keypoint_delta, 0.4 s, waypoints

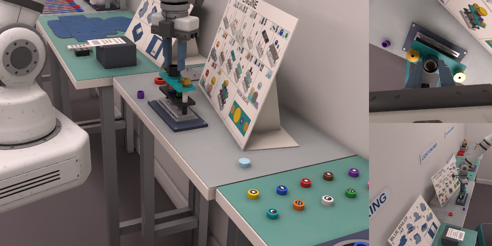R -16 349 1089, 1 100 1, 83 0 -56, 29. Base. Camera 481, 1 42 91, 100 -2 0

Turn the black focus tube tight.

R500500500488501508513500492 B499500500
